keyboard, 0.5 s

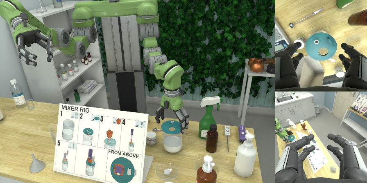R -357 251 772, 54 57 -62, -76 0 -66, 35, tips 18 -26 147, 18 25 147, -18 26 147, -18 -26 147. L 109 624 846, 0 100 0, 77 0 -64, 108, tips 18 62 146, 18 -62 146, -18 -62 147, -18 62 146. Base. Camera 769, -3 47 88, 100 7 0

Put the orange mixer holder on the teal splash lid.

R> x1 L> r11 w1
